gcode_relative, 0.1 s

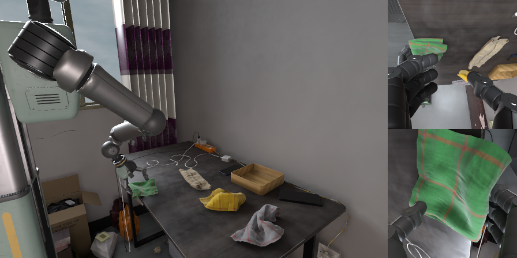R 317 102 758, 46 8 -88, -87 -14 -47, 67, tips 0 -45 145, 23 40 147, 0 40 146, -23 41 147. L 378 304 924, 18 -60 -78, 98 11 14, 40, tips 0 30 145, 23 -28 147, 0 -28 147, -23 -28 147. Base. Camera 146 -873 1255, 43 87 -23, 89 -45 -4

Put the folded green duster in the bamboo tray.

T1 G91 G1 X-1.3 Y-0.2 Z2.2 A0.0 B0.0 C0.0 S58.2
T1 M100 (thumb) 0.0 1.8 0.0
T1 M100 (index) 0.0 -1.7 0.0
T1 M100 (middle) 0.0 -1.3 0.0
T1 M100 (ring) 0.0 -1.5 0.0
T2 G91 G1 X0.0 Y0.0 Z0.0 A0.0 B0.0 C0.0 S40.2
